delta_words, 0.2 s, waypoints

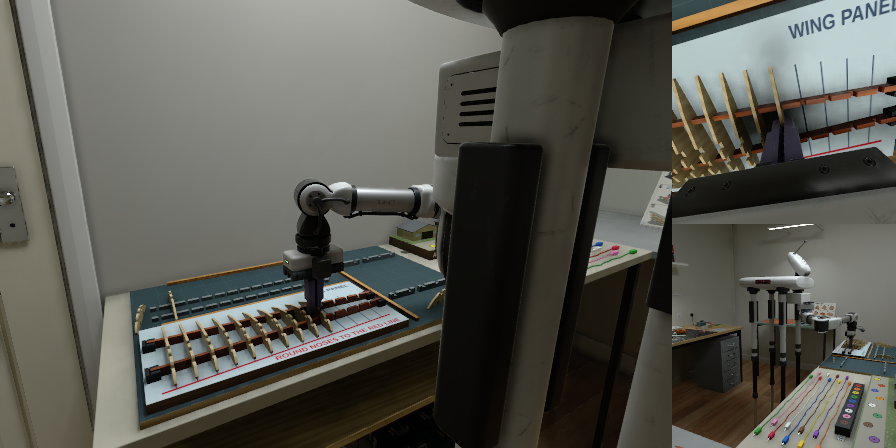R -45 334 670, -1 100 1, 86 0 50, 4. Base. Camera 388, 0 24 97, 100 0 0

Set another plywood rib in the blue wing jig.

R down 7 tipaway 0 close 4
